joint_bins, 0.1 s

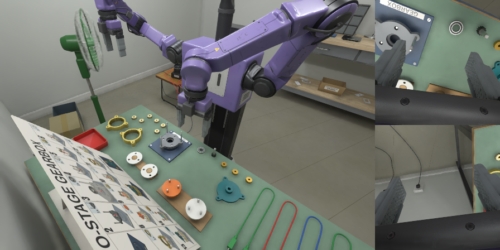R joints 166 73 51 112 6 -153 103, 362 -348 241, 0 0 -100, 0 100 0, 94. L joints 164 23 31 118 -11 -74 73, 410 148 112, 0 0 -100, -18 98 -1, 82. Torso joints 630. Camera 770 424 501, -59 -49 -64, -66 75 3

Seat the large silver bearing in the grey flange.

128 128 128 128 128 128 128 255 124 136 130 133 117 128 139 223 128
